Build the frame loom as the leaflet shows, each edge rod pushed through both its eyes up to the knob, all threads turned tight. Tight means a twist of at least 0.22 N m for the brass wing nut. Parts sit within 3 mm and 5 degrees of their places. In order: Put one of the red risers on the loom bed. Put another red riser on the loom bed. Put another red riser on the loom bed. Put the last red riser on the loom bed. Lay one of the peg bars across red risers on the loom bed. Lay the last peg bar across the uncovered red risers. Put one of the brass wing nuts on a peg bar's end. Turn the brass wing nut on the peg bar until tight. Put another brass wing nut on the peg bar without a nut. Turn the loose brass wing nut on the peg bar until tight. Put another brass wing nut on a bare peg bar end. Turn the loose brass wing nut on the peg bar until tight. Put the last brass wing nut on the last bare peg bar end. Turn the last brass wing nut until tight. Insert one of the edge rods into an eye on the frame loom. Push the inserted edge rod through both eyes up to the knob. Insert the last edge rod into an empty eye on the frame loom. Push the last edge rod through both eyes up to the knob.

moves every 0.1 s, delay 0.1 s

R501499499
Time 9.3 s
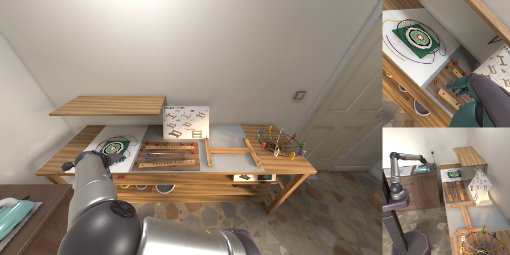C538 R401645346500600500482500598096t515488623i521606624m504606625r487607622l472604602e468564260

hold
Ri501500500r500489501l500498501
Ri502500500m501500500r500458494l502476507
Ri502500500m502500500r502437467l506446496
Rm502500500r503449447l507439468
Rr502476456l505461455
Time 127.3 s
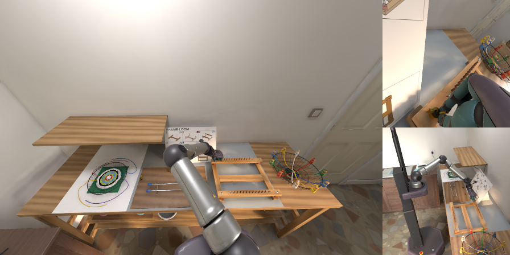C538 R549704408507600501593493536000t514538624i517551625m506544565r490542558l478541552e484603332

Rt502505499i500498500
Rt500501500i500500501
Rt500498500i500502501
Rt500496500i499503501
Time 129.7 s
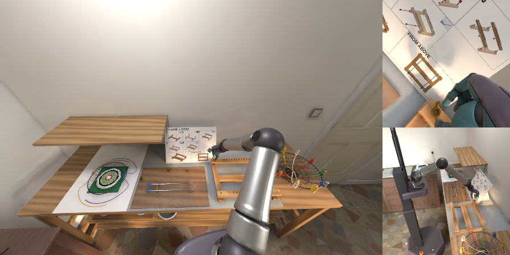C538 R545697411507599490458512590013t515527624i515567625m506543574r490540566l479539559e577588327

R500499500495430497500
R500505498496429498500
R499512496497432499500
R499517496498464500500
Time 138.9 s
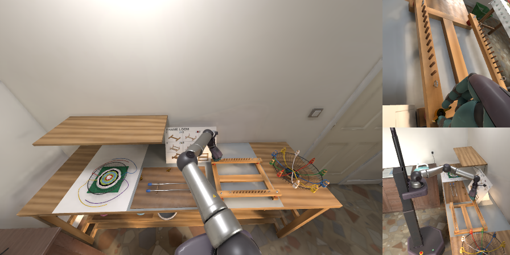C538 R547703411487599511578517439007t513531624i515563625m507544568r490541560l478541554e496624342

R501499500500489500500t502498500i500502500m500500503r500500503l501499503
R501498501500466500500t502497500i500502500l500500502e477496489
R501494502500444501500m500500502r500500502l500500502
R501489502500429500500m500500502r500500502l500500502
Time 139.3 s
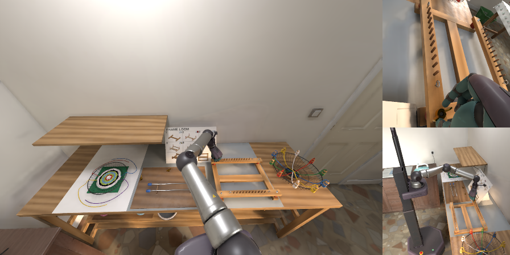C538 R546704411485599508588517455012t515528624i515566625m507544571r490541563l478540557e490623339

R501486501500425500500m500500502r500500502e475460482
R502486500500424499500m500500502r500500502e497439489
R501487500500426499500t499500500l501499501e528418497
R500489500500428499500m500500502e556410503
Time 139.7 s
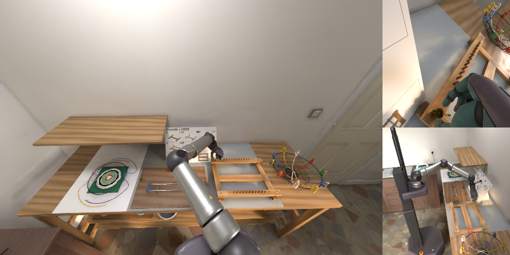C538 R547700411483598493592518534013t516527624i515566625m507544573r490540566l478540559e488605335

R498492501500430500500
R497495501501431500500
R498496501501432500500
R498496501502430500500
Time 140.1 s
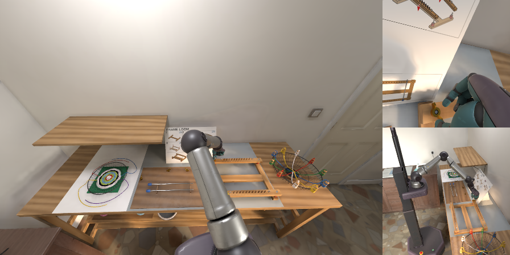C538 R546698411493598482541519589013t515527624i515566625m507544575r490540566l479539560e516581336

R498495501501427500500
R498496501501424501500e598507497
R499498500501422501500e577522500
R499504498500422502500
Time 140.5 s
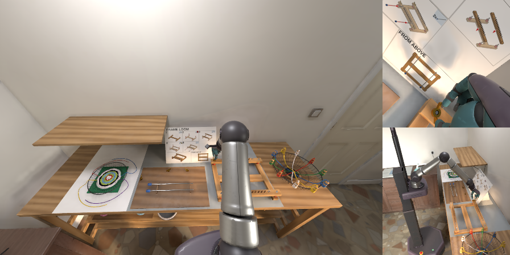C538 R545697412508598483463519591013t515527624i515566625m507544575r490540566l479539560e547579336

R500511497500424502500
R501517497500457502500
R503519498500504501500
R503514499500546501500
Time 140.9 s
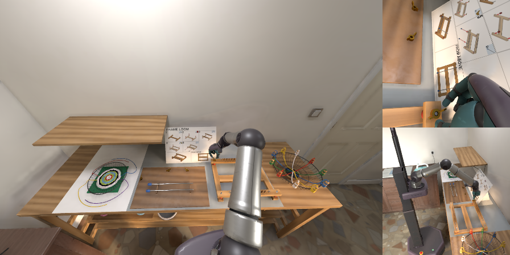C538 R545701412516598492413518545013t515527624i515566625m507544575r490540566l479539560e558589338

R503508499500567500500
R502502500500572500500
R503500501500570499500i499500500
R503499500501566499500
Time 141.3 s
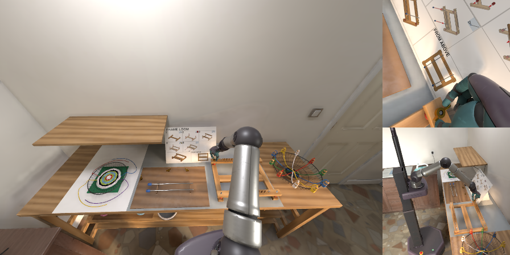C538 R546704412507598483462518590013t514527624i516566626m507544575r490540566l479539560e546582338

R503499500501561499500e404503504
R503498499501558499500t501500501
R502498499501556500500
R502498499501557499500
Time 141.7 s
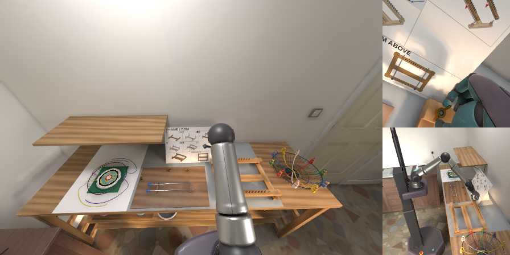C538 R546704412495598482528519594014t515527624i515566626m507544575r490540566l479539560e515585339

R502498498501559499500
R502498498501562499500
R503498497501566499500t501501499
R503498497501570499500
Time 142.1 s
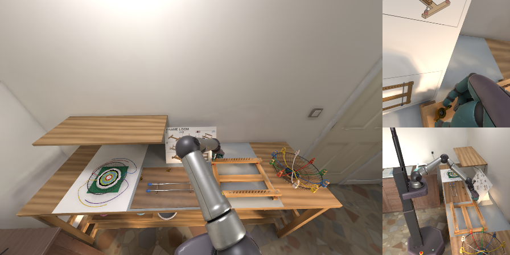C538 R546704411485598490580518557014t514527625i515567626m507544575r490540566l479539560e490604336

R503499496500573499500
R502499496500575499500e513546513
R502500497499577499500i500500499e531538520
R502500497499564499500
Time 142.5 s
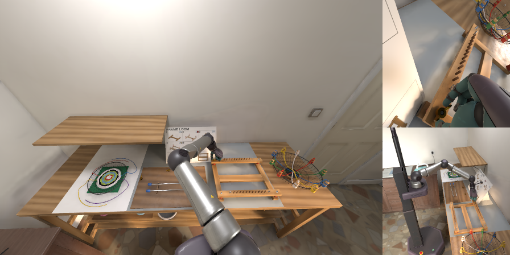C538 R546703411483598504597517481013t514527624i515567626m507544575r490540566l479539560e489619338

R502500498499542500500t502501500i500499499
hold
hold
hold
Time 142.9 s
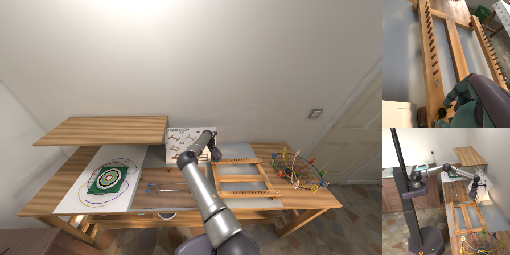C538 R546704411487599511578516440013t514527624i515566625m507544575r490540566l479539560e496624342

Ri499500501
Ri500500501
Rt503501501
R503499499
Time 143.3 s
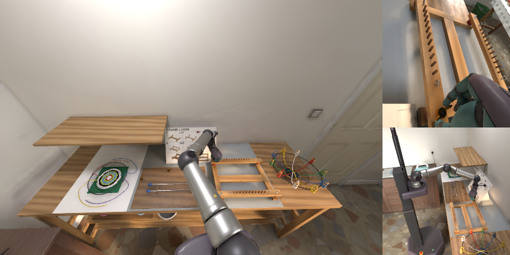C538 R546704411487599510578517439014t514527624i515567626m507544575r490540566l479539560e497624342

R504500499t503501500
hold
hold
Rt502503500
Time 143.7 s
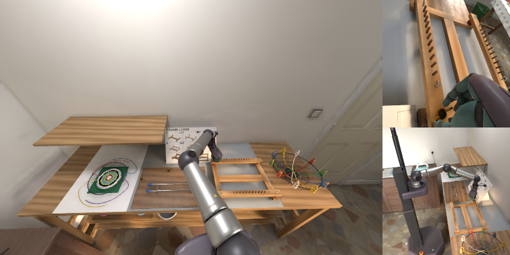C538 R547704411487599511578517439015t515526625i515567626m507544575r490540566l479539560e497624342

hold
hold
R502499500500496500500t502503499
R502498500500477500500
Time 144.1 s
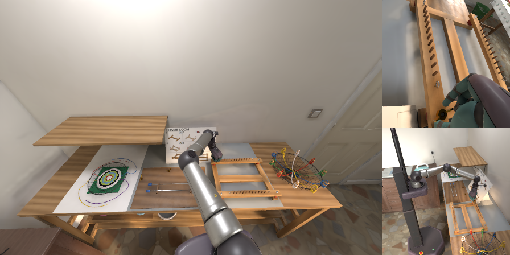C538 R547705411487599511578517439014t515526625i515567626m507544575r490540566l479539560e497624342

R502495501500454500500t502503499
R501491501500435500500t502503499e465475481
R500487501500427500500t501503499e472462481
R500486501500426499500t499500500e485454485
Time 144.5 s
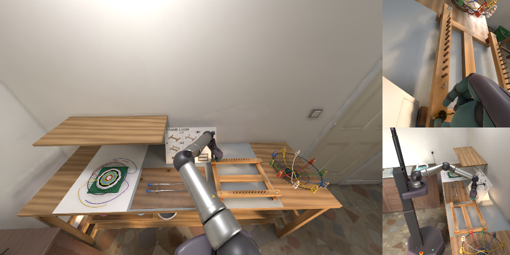C538 R547703412483598503597518483012t517529624i515567626m507544575r490540566l479539560e488616337

R500486501500428499500t498498501
R500488500500431499500
R500491500500434500500
R499494500500436500500
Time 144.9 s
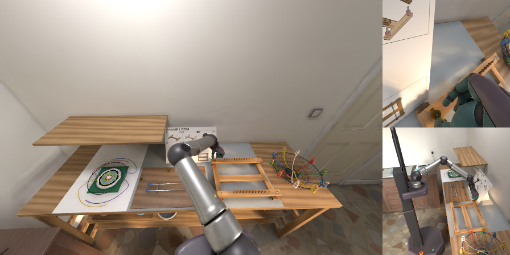C538 R547699412486598489579518558013t515527625i515567626m507544575r490540566l479539560e494595335

R499496500501437500500
R498496500501436500500
R498496500501432500500
R498496501501428500500e602488498
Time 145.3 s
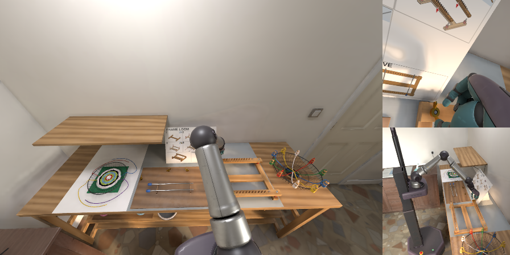C538 R547698411496598481522519596013t515527625i515567626m507544575r490540566l479539560e524578336

R498497501501425501500e588506499
R498500500501424501500
R498506498500424501500
R500512497500431501500
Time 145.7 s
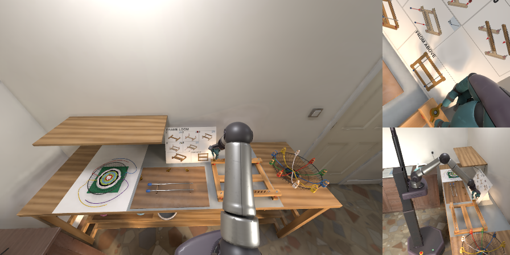C538 R546698412512598485444519581013t515527625i515567626m507544575r490540566l479539560e549582337

R502517497500469501500
R503518498500513501500
R503512499500548501500
R502506499500562501500e467481498
